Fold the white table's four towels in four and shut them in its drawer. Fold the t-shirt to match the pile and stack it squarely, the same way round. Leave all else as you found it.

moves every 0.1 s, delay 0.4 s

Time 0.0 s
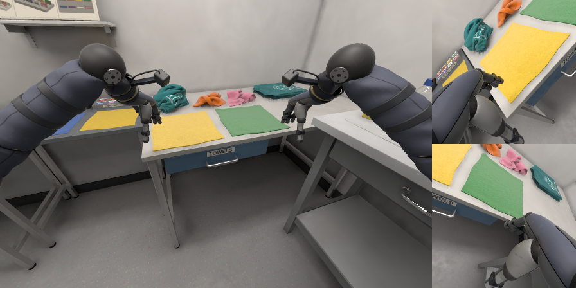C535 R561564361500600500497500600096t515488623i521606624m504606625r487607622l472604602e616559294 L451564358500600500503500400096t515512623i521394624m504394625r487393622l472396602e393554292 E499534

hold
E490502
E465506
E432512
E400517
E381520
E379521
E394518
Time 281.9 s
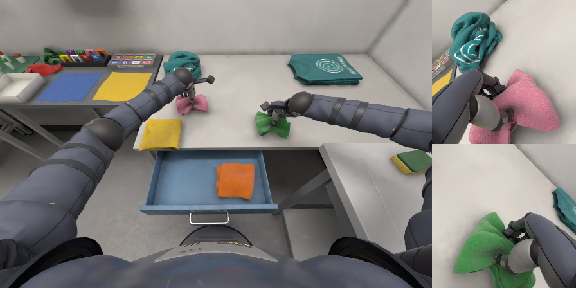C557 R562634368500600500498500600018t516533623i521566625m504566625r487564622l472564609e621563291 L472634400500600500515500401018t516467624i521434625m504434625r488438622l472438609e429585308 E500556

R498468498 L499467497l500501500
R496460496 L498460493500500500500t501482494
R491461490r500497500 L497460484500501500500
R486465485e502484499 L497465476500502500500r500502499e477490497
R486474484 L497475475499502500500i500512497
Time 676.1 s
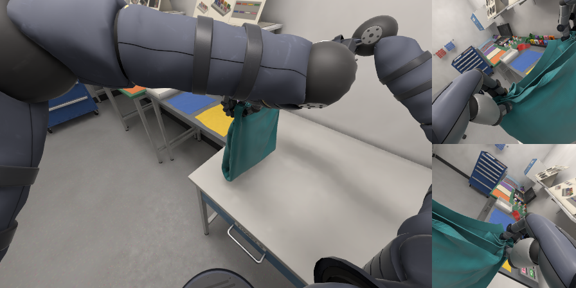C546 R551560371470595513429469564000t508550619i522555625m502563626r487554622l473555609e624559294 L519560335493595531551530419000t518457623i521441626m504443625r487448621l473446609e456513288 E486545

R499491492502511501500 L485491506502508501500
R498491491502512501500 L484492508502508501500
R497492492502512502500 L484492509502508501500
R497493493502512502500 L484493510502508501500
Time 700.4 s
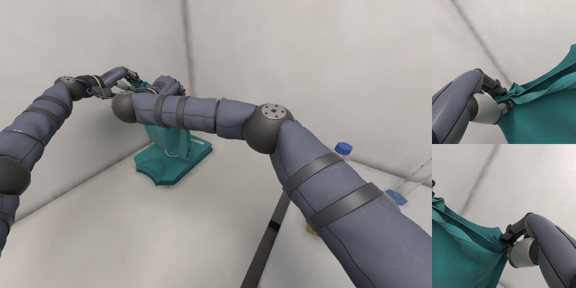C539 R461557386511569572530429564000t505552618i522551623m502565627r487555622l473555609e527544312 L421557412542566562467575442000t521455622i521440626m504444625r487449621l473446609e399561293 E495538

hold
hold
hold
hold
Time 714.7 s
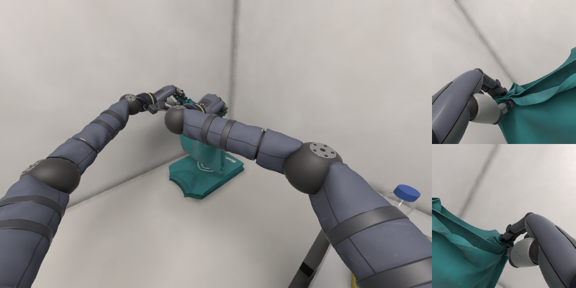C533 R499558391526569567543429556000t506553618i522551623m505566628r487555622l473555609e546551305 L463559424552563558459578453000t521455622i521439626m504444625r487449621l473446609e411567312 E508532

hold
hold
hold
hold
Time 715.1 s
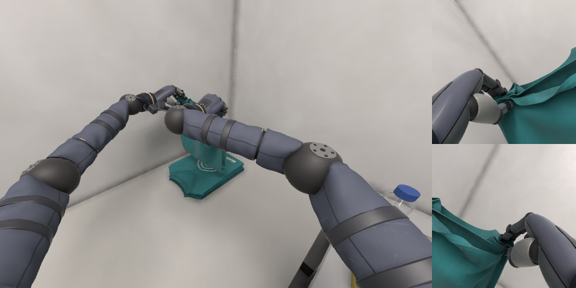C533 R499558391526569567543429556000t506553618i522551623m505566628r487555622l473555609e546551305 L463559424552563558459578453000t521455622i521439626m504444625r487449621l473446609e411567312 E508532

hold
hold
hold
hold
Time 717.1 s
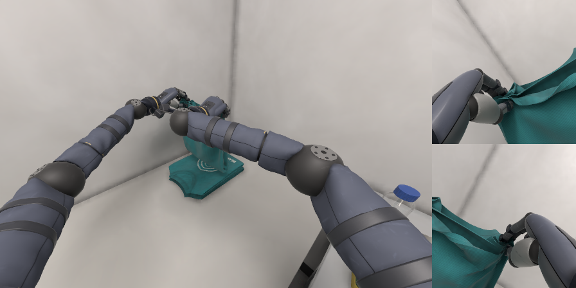C533 R501561394526569567543429556000t506553618i522551623m505566628r487555622l473555609e547553306 L465561426550559563463581454000t521455622i521439626m504444625r487449621l473446609e412570312 E508532

R527523521501500499500e508513502 L526524520502492502500
R508544506498500502500 L508545506499496503500
R498553500497498504500 L496554501496499503500
R497553499496497505500 L496553500495500503500
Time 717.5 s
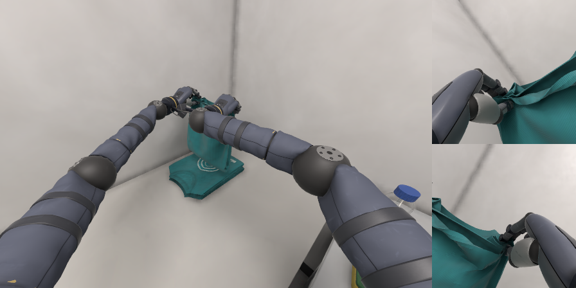C533 R515561406530564570541425551000t506553618i522551623m505566628r487555622l473555609e551553306 L479561439542554573469584456000t521455622i521439626m504444625r487449621l473446609e428570318 E508532

R500545498496496505500 L499544498495500504500
R500533497496496505500e508514499 L500533497495500504500
R499517497497498504500e505504499 L498517497
R498505498
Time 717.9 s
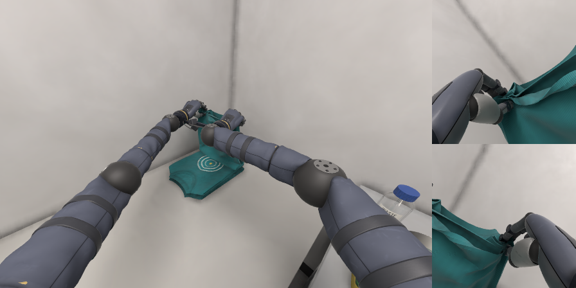C533 R519581410527567569542428554000t506553618i522551623m505566628r487555622l473555609e555562307 L484580443537558573468581451000t521455622i521439626m504444625r487449621l473446609e443575320 E508532

R499500499500500500500
hold
hold
hold
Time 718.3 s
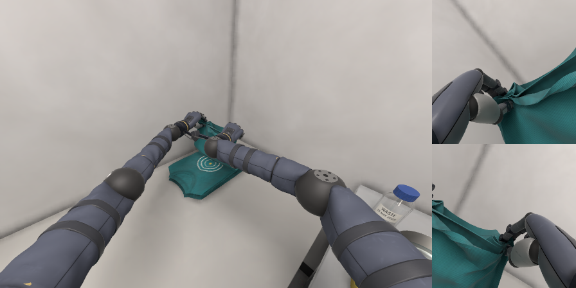C533 R518593409520572566545433560000t506553618i522551623m505566628r487555622l473555609e557569307 L482593442534563569464577447000t521455622i521439626m504444625r487449621l473446609e443579319 E508532

R500499499 L500499500
L500499500
hold
L501499500
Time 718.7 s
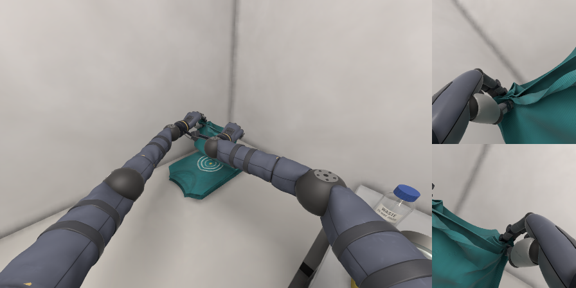C533 R518593409520572567545433559000t506553618i522551623m505566628r487555622l473555609e557569307 L482593442534563569464577447000t521455622i521439626m504444625r487449621l473446609e443579319 E508532

hold
R500499499
hold
hold
hold
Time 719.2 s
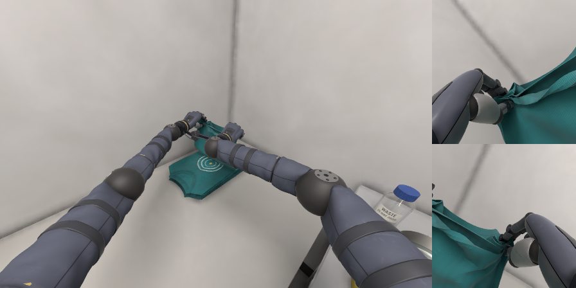C533 R518593409520572566545433559000t506553618i522551623m505566628r487555622l473555609e557569307 L483593442534563569464577447000t521455622i521439626m504444625r487449621l473446609e444579319 E508532

R497504497499500501500 L497503498498501501500
R494508494498500502500 L493508495496502501500
R490513491497500502500 L489513492495504502500
R488516490496500503500 L487517490495505502500
R488517489495500504500 L487518490494505502500e485501498
R489517489495500504500 L487518490494506502500e488498499
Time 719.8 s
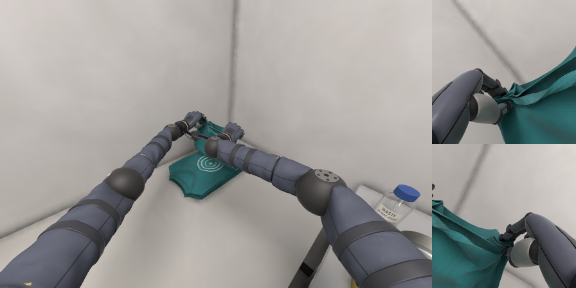C533 R518593409519573566545434560000t506553618i522551623m505566628r487555622l473555609e557569307 L482593441534564568464576446000t521455622i521439626m504444625r487449621l473446609e443579319 E508532

R488518489495500503500 L487516490494506502500
R488518489496500503500 L487518489493506502500
R488517489496500504500 L486518490493505502500
R488518489495500504500 L487518490494505502500
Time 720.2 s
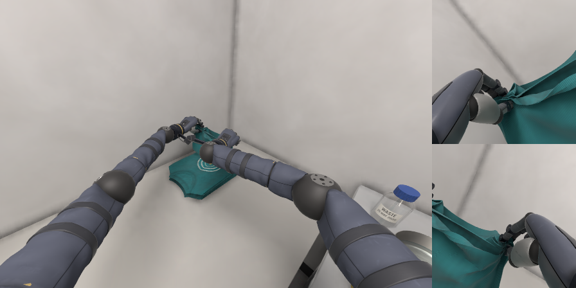C533 R512601404515578561548440564000t506553618i522551623m505566628r487555622l473555609e555573306 L477601437537571559457570443000t521455622i521439626m504444625r487449621l473446609e435580318 E508532

R488517489495500503500 L488518490494506502500
R489517490495500503500e495505498 L488517490494506503500
R491513492496500503500e495503499 L492513491495504502500
R494509494e498503499 L494508493496503501500e511492503
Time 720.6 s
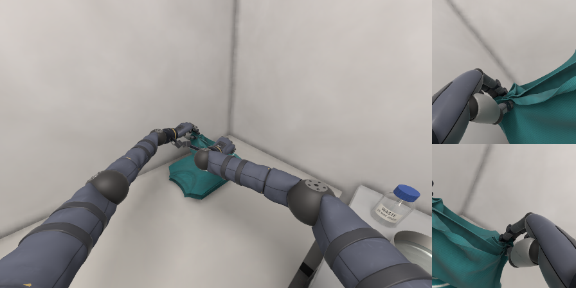C533 R507608399512582556551446567000t506553618i522551623m505566628r487555622l473555609e553576306 L472608432539577550451564440000t521455622i521439626m504444625r487449621l473446609e433580317 E508532

R496505496499500501500 L497504496e513492503
hold
hold
hold
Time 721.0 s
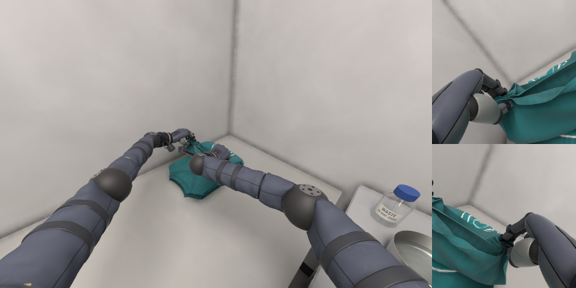C533 R502615395508586551553453571000t506553618i522551623m505566628r487555622l473555609e551578305 L467616428541582541445557439000t521455622i521439626m504444624r487449621l473446609e435579318 E508532

hold
hold
R501499500
hold
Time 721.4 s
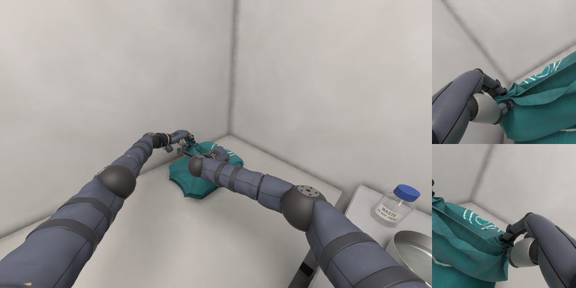C533 R501617394507586550554455571000t506553618i522551623m505566628r487555622l473555609e550579305 L467617427541583539444556439000t521455622i521439626m504444624r487449621l473446609e438577319 E508532

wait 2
R498503498 L497502499500500501500e495503499
R495506495499499501500 L494505497499500501500e489508498
R492508492 L492509495498500501500e481512494
R491510491499499501500 L490511492498501502500e477512493
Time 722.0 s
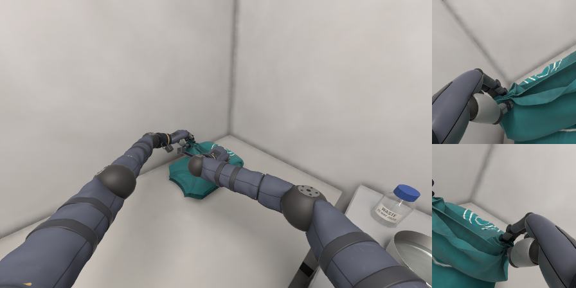C533 R502617394507586550554455571000t506553618i522551623m505566628r487555622l473555609e550579305 L467617427541583539444556439000t521455622i521439626m504444624r487449621l473446609e438577319 E508532

R490511491498499501500 L490512491498501502500
R490511491498500501500 L490510491498501502500
R490511490498500501500 L491510491
R490510490498499501500 L491510492498500502500
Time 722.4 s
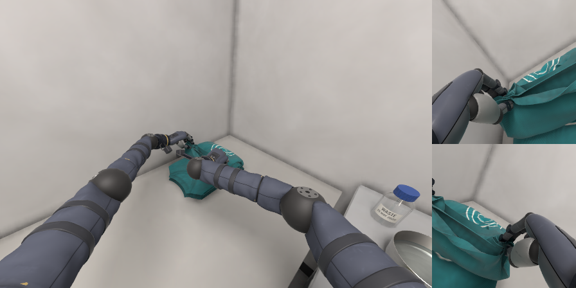C533 R499620392506587549553456572000t506553618i522551623m505566628r487555622l473555609e550581304 L464620425539584537443554438000t521455622i521439626m504444624r487449621l473446609e431581317 E508532

R490510490498498502500 L490511492497501502500
R490510490 L490510491497502502500
R490510490499498501500 L490510491497501502500
R490509490498498501500 L490509492497501502500
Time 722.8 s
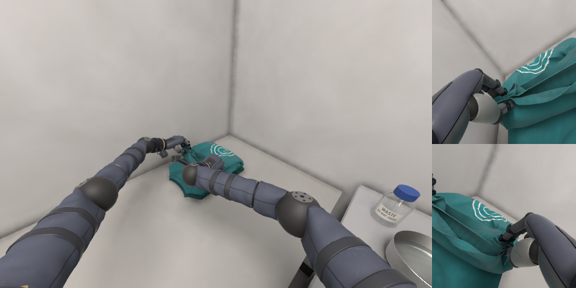C533 R495624388505588547553458573000t506553618i522551623m505566628r487555622l473555609e548583304 L460624422538586535441551438000t521455622i521439626m504444624r487449621l473446609e425584314 E508532

R491508492 L492507493
R494505494499499501500 L495505495498501501500
R498502497 L497502498
R500500499
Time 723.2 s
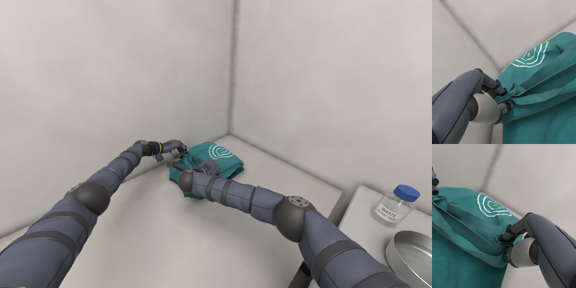C533 R491629384502589545552461576000t506553618i522551623m505566628r487555622l473555609e546585303 L456629418536588530438547437000t521455622i521439626m504444624r487449621l473446609e421586312 E508532

hold
hold
hold
hold
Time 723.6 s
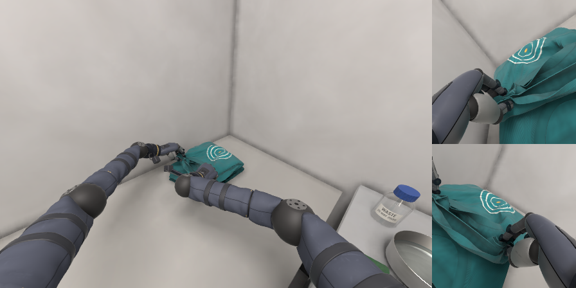C533 R488631381500590544552463577000t506553618i522551623m505566628r487555622l473555609e546587302 L454631416535590527437544436000t521455622i521439626m504444624r487449621l473446609e420587312 E508532

L499500500
hold
hold
hold
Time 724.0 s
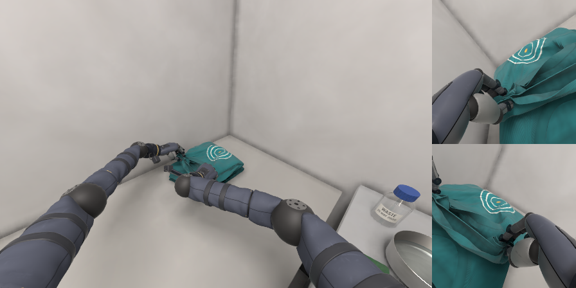C533 R488631381500590544552463577000t506553618i522551623m505566628r487555622l473555609e546587302 L454631416535590527437544436000t521455622i521439626m504444624r487449621l473446609e420586312 E508532

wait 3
R498502497 L497502498500500501500
R496504494499499501500 L495504495
R494504493 L493505494499500501500
R494504493498499501500 L493504495498500501500
R494505492 L493504495
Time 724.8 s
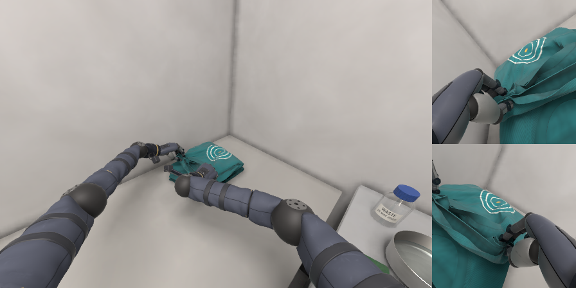C533 R488631381500590544552463577000t506553618i522551623m505566628r487555622l473555609e546587302 L453631416535590527437544436000t521455622i521439626m504444624r487449621l473446609e420586312 E508532

R496505493 L494504495499500501500
R497503496499499501500m500480491 L496503497
L498501499500500501500
Rr501498500
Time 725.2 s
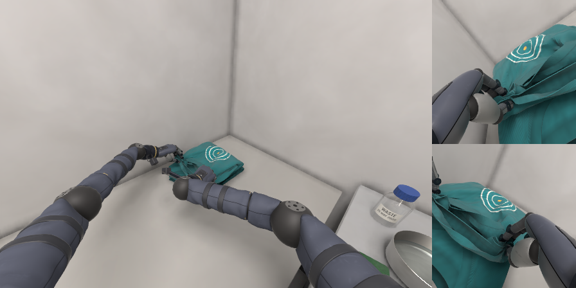C533 R485633378498591542551465578000t506553618i522552623m505566628r487555622l473555609e545589301 L450633413534591526436542435000t521455622i521439626m504444625r487449621l473446609e416588310 E508532

hold
hold
hold
R499498498 L499497499
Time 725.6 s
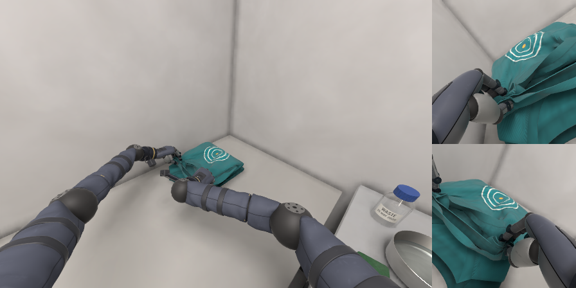C533 R484634377497591541551466579000t506553618i522552623m504566628r487555622l473555609e545589301 L449634412533591525436541435000t521455622i521439626m504444625r487449621l473446609e415588309 E508532

R498496497t513517491i498489495m500483493r500501499l499502500 L498495498t499474486i498521491m500507496r500498500l499498500
R496494496498499501500t510492502i499506500m500495496r500509499l500507500e501494502 L496494497498500501500t496500498i499504497m500495500r500488501l499491500
R495494496497498502500t510483506i499507502m500494498r500506499l500506500 L495494496497500502500t494509502i500502499m500497501r500491500l501494500
R496494496497497502500t510471506i499516502m501504498r500513500l500510500 L494494496498500503500t495520502i502492499m500488501r500485500l500489500
R496494495497497502500t510479505i499508501m500499499r500503500l500505500 L495495495498500503500t495515502i502497500m500495501r500496500l500495500
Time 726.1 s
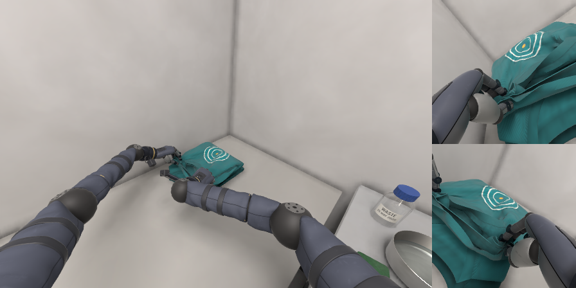C533 R484634377497591541551466579000t506553618i522552623m504566628r487554622l473555609e545589301 L449634412532591525435541435000t521455622i521439626m504444625r487449621l473446609e414588309 E508532

R496494495497497501500t505479501i499514500m500509499r500510500l500512500 L496495495498500502500t498518500i501489500m500490500r500490500l500489500
R496494495497497501500t500497500i500502500m500501500r500501500l500504500 L496494495497499502500t500503500i500498500m500499500r500498500l500495500
R496494496497497501500t498494500i500508500m500509500r500510500l500511500 L496494495497499502500t501508500i500491500m500491500r500490500l500489500
R496493496497497501500t498500500i500502500m500504500r500504500l500504500 L496493495498499503500t501501500i500497500m500497500r500496500l500495500
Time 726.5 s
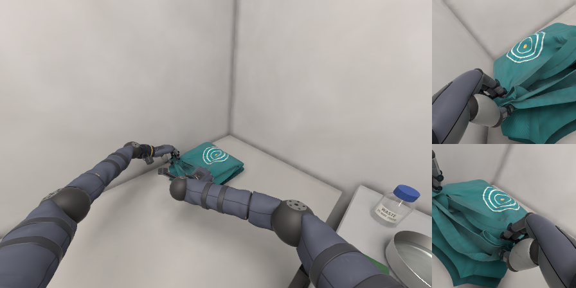C533 R482632375494592538549470582010t513537623i521561625m504563626r487562621l473562609e546587302 L447632410530593522435537434010t516464624i520439625m504439625r487438621l473439609e411586308 E508532

R496493495497497501500t499495500i500506500m500507500r500508500l500507500 L496493495498499502500t500506500i500493500m500493500r500493500l500492500
R496493495497497500500t499499500i500501500m500502500r500502500l500502499 L496493495498499502500t500502500i500498500m500498500r500498500l500497500
R497493495496498500500t499497500i500503500m500504500r500504500l500504500 L496493495498499502500t500504500i500496500m500496500r500496500l500496500e491489498
R497493495496498501500i500502500 L497493495498499502500i500497500m500497500e492489499
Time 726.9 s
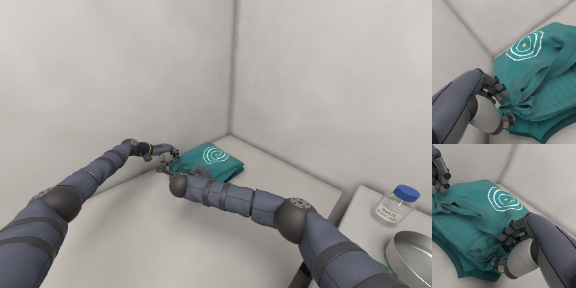C533 R480629372491594533546474585033t516522625i521570626m504569625r487569622l472571610e547586303 L445630408527595519434532432031t515477624i521431625m504431626r487430622l473429610e407584307 E508532

R498493496497497501500t500497500i500503500l500503500 L497492496498499502500e495493500
R499493496497497500500 L498493496498499502500
R499493496497496500500r500501500e504492503 L498493496498499502500t500501500
R498493496498496500500e504488504 L497493496498499502500
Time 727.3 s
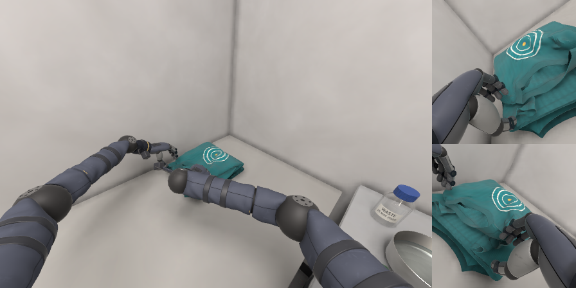C533 R478626370490595528542479588042t515518625i521575626m504575625r487576622l472578609e548585303 L443627406523596517434528430042t515482624i521425625m504425626r487424622l473422610e403580305 E508532

R498493496498497499500e503488503 L498492497498498501500
R499493496497497499500e502488503 L498493497498498501500
R500493497497496499500 L498493496498499501500
R500493497498496500500 L498493496499499502500
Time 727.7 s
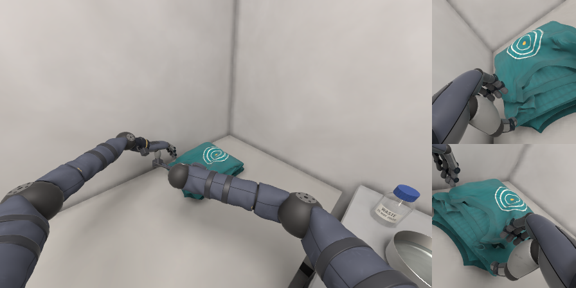C533 R478623368488597523538483591047t515516625i521578626m504577625r487578622l472580609e549582304 L441624404520597514435524428046t515484624i521422625m504422626r487422622l473420610e401578304 E508532

R500493496498496500500 L499493496499498502500
R500493496497496500500 L499493497498498501500
R500493496497497499500 L499493497498498501500
R501493497498497499500e504489502 L499493497499498501500
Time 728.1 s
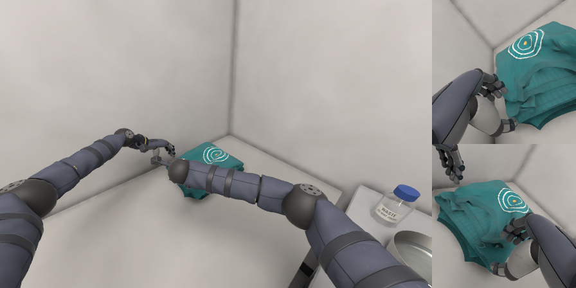C533 R477620366488598519533486593047t515516625i521578626m504577625r487578622l472580609e551577305 L440620402518598512436520426046t515484624i521422625m504422626r487422622l473420610e399575303 E508532

R501493497498496499500e506487502 L499493497499499501500
R502493497498496500500e506489502 L500492497498499501500
R502495497498498500500e505492501 L501494498498499501500
R502496498498499500500 L501496499499499501500
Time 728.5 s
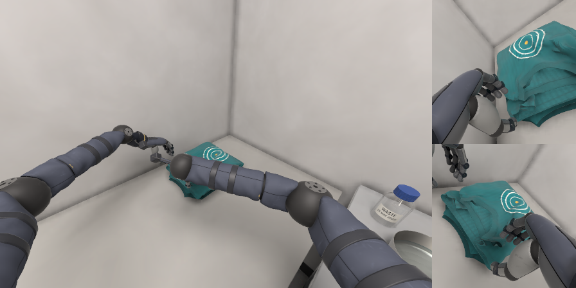C533 R477617365488598514528490595047t515516625i521578626m504577625r487578622l472580609e552576306 L440617401515598510438517424046t515484624i521422625m504422626r487422622l473420610e397573303 E508532

R500498499499499500500
hold
hold
hold
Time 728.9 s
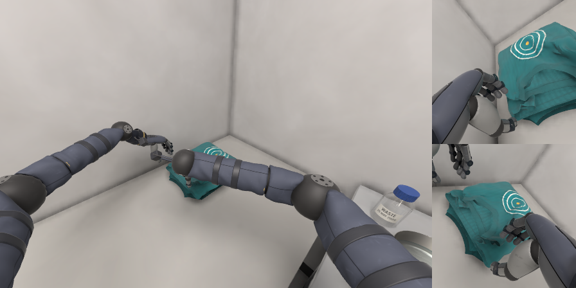C533 R478615363488599511523492597047t515516625i521578626m504577625r487578622l472580609e555571307 L439615400514599508439515422046t515484624i521422625m504422626r487422622l473420610e396570302 E508532

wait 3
R500500500
hold
R500500500
hold
L500500500
R500503501501501499500 L501500502501500500500
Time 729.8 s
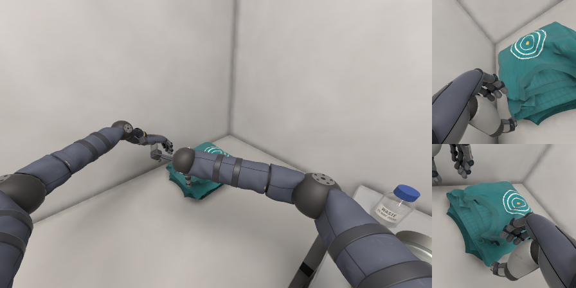C533 R478614363488599510522493597047t515516625i521578626m504577625r487578622l472580609e555571307 L439614400513599508439514422046t515484624i521422625m504422626r487422622l473420610e396570302 E508532

R499507502503502499500t500501500i500499500r500499500l500499500 L502501504i500501500
R499511504504503499500 L502503507502501499500
R499512505505504498500 L503504509503501498500t500499500m500501500
R500513506506505498500 L503505509503501498500
R500512506506505498500m500499500 L503505508503501498500
R501512505505505498500 L504506508503501498500
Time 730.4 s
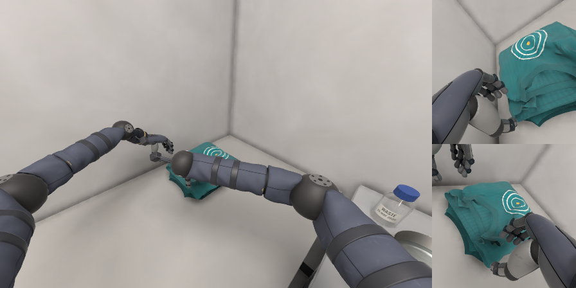C533 R477616364489599513524490597047t515516625i521577626m504577625r487578622l472580609e554572307 L440615401513599509439515422046t515484624i521423625m504422626r487422622l473420610e397570303 E508532

R502510505505505498500l500499500 L504507508503501498500r500501500l500501500
R502510506506504498500 L505507508503501498500
R502509506506504498500t500501500i500499500r500499500 L504507508503501499500t500499500m500501500
R502508506506505498500e491512496 L505508507503501498500i500501500
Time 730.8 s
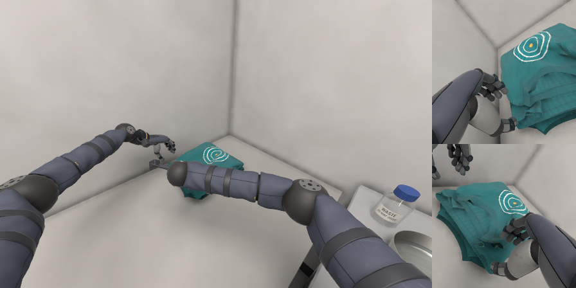C533 R477622367493597522530481593046t515516625i521577626m504577625r487577622l472580609e550575306 L441617405517598513438521424045t515483624i521423625m504423626r487422622l473420610e400573305 E508532

R502507506506505498500e491514495 L505508506503501498500
R502508505505504498500e491512496 L504510506504501497500
R503507506505504497500e493510495 L504512506505501496500m500501500r500501500l500501500
R504506506505504497500e494510495 L504513505506501495500t500499500i500501500
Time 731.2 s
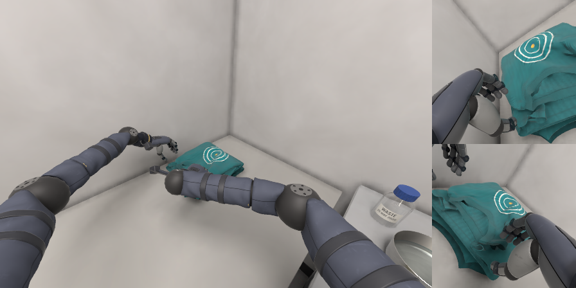C533 R478626370498595531537471588045t515517625i521576626m504577625r487577622l472579609e546579304 L444620409520596517438526426044t515483624i521423625m504424626r487423622l473421610e405577307 E508532

R505505507505503498500e495507497 L504513505505501495500
R506504509504502498500e496505498 L504512505504501496500t500495500i500503500m500502500
R508501512503502499500 L506509506503500498500t500499500i500501500m500501500r500501500l500501500
R509500515 L507509506502500499500
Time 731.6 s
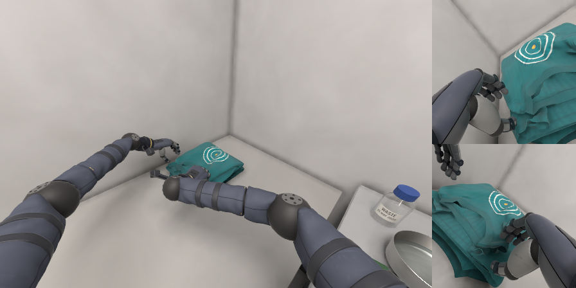C533 R480629373503593538540464584044t515517625i521576626m504577625r487577622l472579609e543583303 L445625412525594523438534429043t515483624i521424625m504425626r487424622l473422610e407581308 E508532

R511499517 L507507506t500501500
R510499515 L505505504
R507500511 L504502503
R503500505
